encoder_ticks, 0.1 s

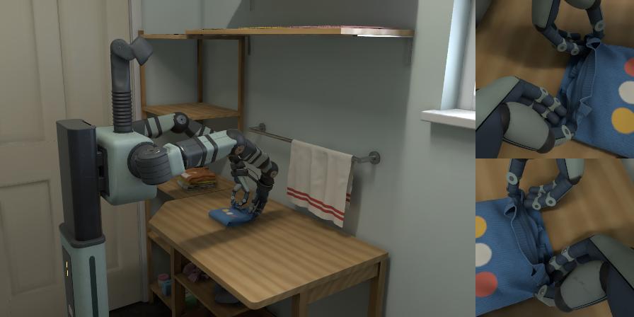R joints 103 1 29 54 16 -51 -33, 558 -55 41, -59 -2 -81, 67 54 -50, 16, tips 12 25 105, 18 53 106, 3 53 105, -11 54 102. L joints 104 1 28 55 13 -51 -30, 559 59 45, -60 0 -80, -68 53 51, 13, tips 12 -27 104, 18 -52 105, 3 -52 105, -11 -52 102. Torso joints 671. Base. Camera -489 -1493 726, 54 80 -25, 83 -56 1
3219,2055,2378,2668,2231,1473,1675,16,12,25,105,18,53,106,3,53,105,-11,54,102,3229,2063,2363,2678,2198,1466,1708,13,12,-27,104,18,-52,105,3,-52,105,-11,-52,102,671,0,0,2048

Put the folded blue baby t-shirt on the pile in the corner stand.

3220,2055,2379,2665,2227,1481,1674,20,12,22,105,18,57,106,3,57,105,-11,58,102,3227,2060,2362,2668,2197,1465,1707,19,12,-22,104,18,-56,105,3,-56,105,-11,-57,102,671,0,0,2048
